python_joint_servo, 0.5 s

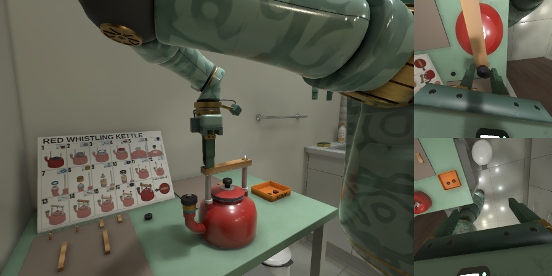R joints 163 51 -138 111 -87 107 -172, 381 -297 410, 3 0 -100, -1 -100 -1, 110. L joints 123 70 -120 128 -114 99 -86, 358 308 220, -1 -1 -100, -94 35 0, 33. Torso joints 394. Base. Camera -42 570 345, 83 -54 -13, -54 -84 0
right.servo_j([2.851, 0.896, -2.410, 1.934, -1.511, 1.872, -3.000])
right.gripper.move(0.110)
left.servo_j([2.154, 1.218, -2.093, 2.226, -1.982, 1.720, -1.505])
left.gripper.move(0.033)
torso.move(0.394)
base.move(0.000, 0.000, 0.000)

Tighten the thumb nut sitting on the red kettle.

right.servo_j([2.855, 0.894, -2.410, 1.931, -1.510, 1.877, -3.004])
left.servo_j([2.091, 1.229, -2.010, 2.228, -2.011, 1.764, -0.394])
torso.move(0.392)
